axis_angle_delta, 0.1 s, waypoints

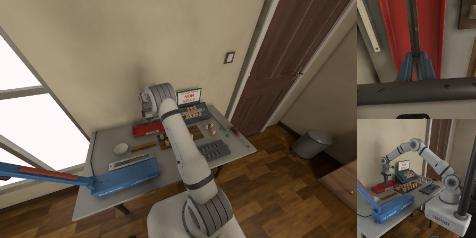R 712 112 78, 1 1 -100, -100 0 -1, 13. Base. Camera 3 123 724, 70 -24 -67, -33 -94 0

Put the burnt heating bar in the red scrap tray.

position: -0.9 0.3 -2.0; gripper: 0.0
base: 0.1 0.0 0.0
